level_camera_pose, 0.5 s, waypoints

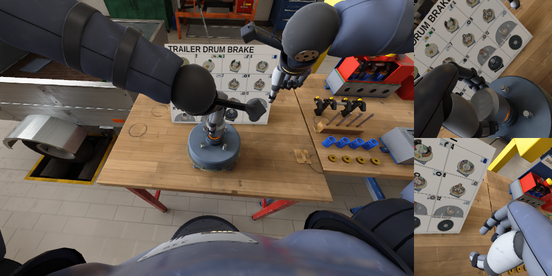R 198 301 358, 0 100 0, 54 0 84, 19, tips 15 24 124, 15 71 126, 6 44 74, -10 40 66, -21 39 60. L 27 350 288, 0 100 1, -33 1 -94, 49, tips 14 -13 124, 23 -76 125, 8 -78 125, -10 -43 56, -22 -42 51. Base. Head -7 56. Camera 1393, 0 83 56, 100 0 0
R550575340500600500554500584019t500500500i500500500m500500500r500500500l500500500 L507587322500600501467501406049t500500500i500500500m500500500r500500500l500500500 B500500500 E500500

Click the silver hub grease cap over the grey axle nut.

R549575340500600500554500584018i499499500 L507594322500600501467501406033t509435465i496537487m497536485
